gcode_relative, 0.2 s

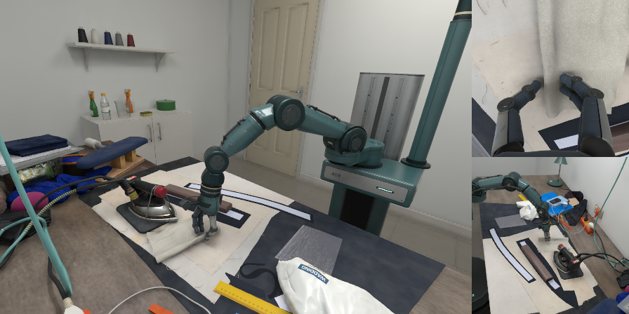R 595 -249 23, 19 -3 -98, -12 -99 0, 26, tips 0 -21 122, 10 20 123, -10 20 123. Camera 967 199 485, -70 -62 -36, -67 74 3

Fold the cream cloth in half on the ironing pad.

G91 G1 X-0.3 Y-0.1 Z-1.4
